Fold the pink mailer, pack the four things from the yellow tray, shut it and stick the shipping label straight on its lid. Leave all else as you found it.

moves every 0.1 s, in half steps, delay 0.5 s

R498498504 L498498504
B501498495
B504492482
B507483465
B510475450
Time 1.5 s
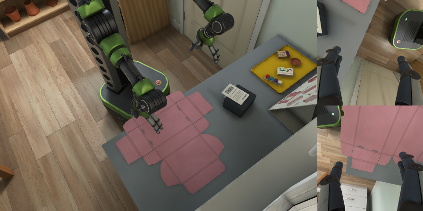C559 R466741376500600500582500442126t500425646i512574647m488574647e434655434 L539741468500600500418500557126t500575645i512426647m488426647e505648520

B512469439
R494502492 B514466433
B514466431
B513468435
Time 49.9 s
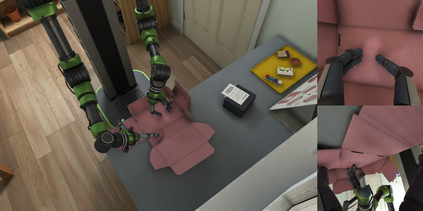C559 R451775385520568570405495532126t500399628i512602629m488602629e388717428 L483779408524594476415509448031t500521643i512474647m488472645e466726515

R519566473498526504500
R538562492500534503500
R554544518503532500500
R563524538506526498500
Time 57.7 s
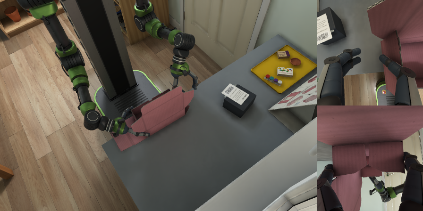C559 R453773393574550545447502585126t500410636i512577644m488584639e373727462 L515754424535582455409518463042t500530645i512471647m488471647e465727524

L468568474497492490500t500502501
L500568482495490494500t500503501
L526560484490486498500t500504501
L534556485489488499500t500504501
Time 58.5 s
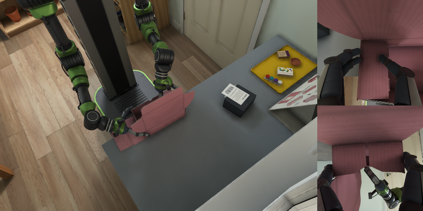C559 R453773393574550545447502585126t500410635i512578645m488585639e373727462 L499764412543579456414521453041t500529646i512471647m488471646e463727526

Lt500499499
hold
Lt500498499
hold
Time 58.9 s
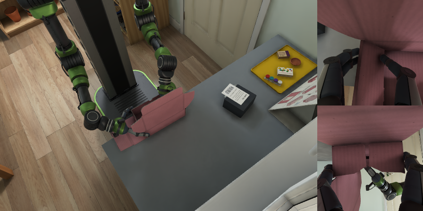C559 R453773393574550545447502585126t500410635i512578645m488585639e373727461 L503771410546576454416520449045t500532646i512470647m488470647e463727526

hold
L503502500500500497500t500501500i500505500m500505500
L507504499
L510508499502502496500i500505500m500505500
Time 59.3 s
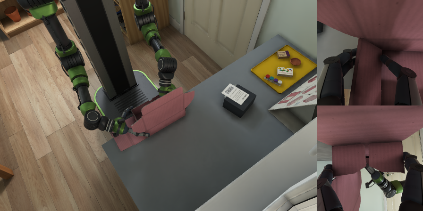C559 R453773393574550545447502585126t500409635i512577645m488586639e373727462 L503775409547575453416520449044t500531645i512470647m488471647e463727526

L514510498i500500499m500505500
L514512498502502496500i500499500m500505500
L516512497m500505500
L514512498502502496500i500499500m500505500
L512510498m500505500
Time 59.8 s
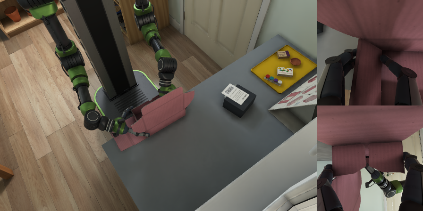C559 R453773393574550545447502585126t500409635i512577645m488586639e373727462 L504775409547575453417521449041t500532645i512473647m488475647e463727526

Lm500505500
Lm500505500
Lt500500501m500505500
L503504500500500500500m500505500
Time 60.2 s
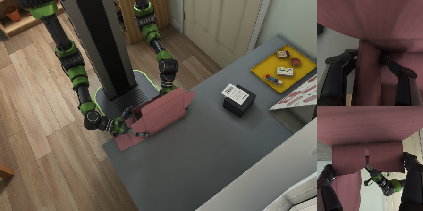C559 R453773393574550545447502585126t500409635i512577645m488586639e373727462 L506777409548574454416523450039t500533645i512473647m488480647e464727525

L505502503493500511500t500494499i500505499m500505498
L508500504485500520500t500481495i500514496m500513494
L509498505479500531500t500469488i500523492m500521489
L507494505476500531500m500521489
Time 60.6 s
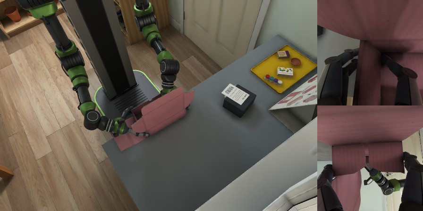C559 R453773393574550545447502585126t500409635i512577645m488586639e373727462 L507778409548574453416524451037t500533645i512473647m488485647e464727524

L504494505481500524500t500488496i500512497m500522491
L500494503t500491498i500509498m500524489
Lt500488496i500511497m500526487
Lt500485494i500510496m500526486
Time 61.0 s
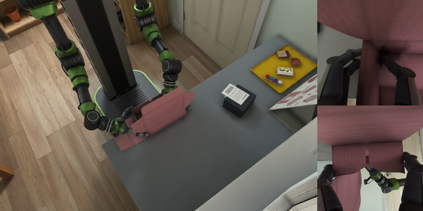C559 R454773393574550545447502585126t500409635i512577644m488586639e373727461 L508778409543575450415516450021t500523643i512481644m488489646e464727524

Lt500481492i500513495m500529485
hold
Li500513494m500529484
Lm500529483
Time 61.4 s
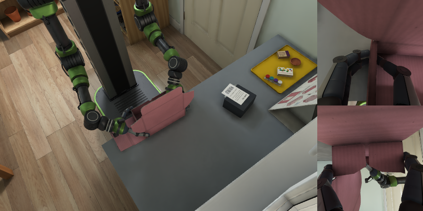C559 R453773393574550545447502585126t500409635i512577644m488586639e373727462 L509778409534575443414501449004t500514641i512492642m488494645e464727525

Rt500503502i500495502 L494498500499500498500t500485494i500509495m500522489
Rt500499500i500500501 L494498500499500493500t500491498i500504498m500517492
Rt500498499i500502499m500502499 L494500500500500487500t500495499i500502499m500514494
Rt500498498i500502498m500503497 L494502500500500484500t500498500i500500499m500513495
Rt500497498i500503498m500505497 L497502500500500487500t500499500i500499500m500511495
Rt500493495i500512491m500510494 L497502500501500492500t500501501m500510496
Rt500491494i500524483m500513492 L497504500498500494500t500501501i500499501m500509496
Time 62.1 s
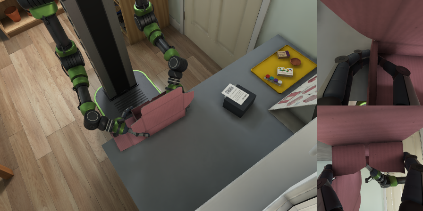C559 R453773393574550545448502585126t500409635i512577644m488586639e372727462 L509777409534575443414501449003t500514642i512494643m488495646e464727525

Rt500492494i500520486m500511493 L497510500492502494500t500499500m500512495
Rt500495496i500511493 L497516500487502490500i500499501m500511496
L498522501483502489500m500509497
Rt500501501 L498524501484502490500m500508497
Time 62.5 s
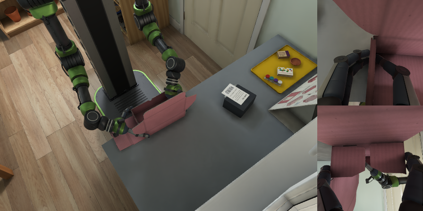C559 R453773393574550545448502585126t500404632i512582642m488588637e372727462 L508777409539572443414507449006t500516643i512492643m488495647e463727527

Rt500503502 L500530503485500492500
Rt500503502i500499500 L500532506488500492500t500495499m500506498
hold
L498530504i500499501
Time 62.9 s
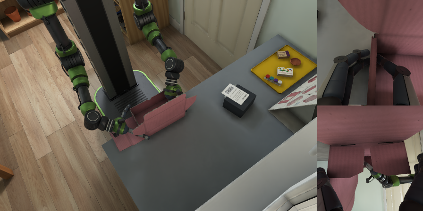C559 R454773393574550545447502585126t500394624i512602629m488602629e373727462 L509778409542569440414509450007t500518644i512491644m488497646e463727528

hold
Rt500498498 L497530503485502492500
Rt500497498
hold
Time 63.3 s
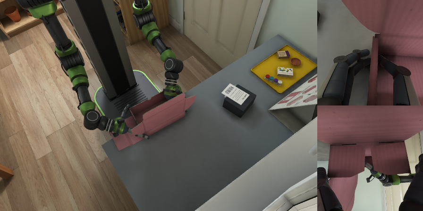C559 R453773393574550545447502585126t500397626i512603629m488602629e373727461 L509778409543566438414508449008t500519645i512490644m488498646e462727528

hold
Rt500501500
hold
R503500497
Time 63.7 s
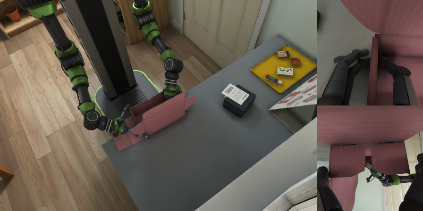C559 R453773393574550545447502585126t500399628i512600630m488602629e373727461 L509778409543566439414509449009t500520645i512489645m488498646e462727528

hold
hold
Rt500497498
Rt500496497
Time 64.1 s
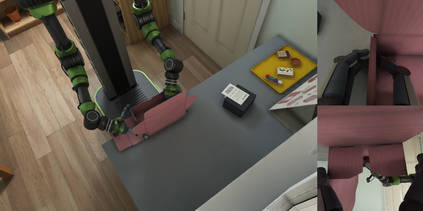C559 R453773393574550545447502585126t500396626i512600630m488602629e373727461 L509778409544565438414511450009t500519645i512489645m488498646e462727528

hold
Rt500500499
Rt500501501 L494530502485500497500t500497499m500504499
L493524504486500502500t500499500m500501500
L493518504488500505500t500501500i500499500m500499500
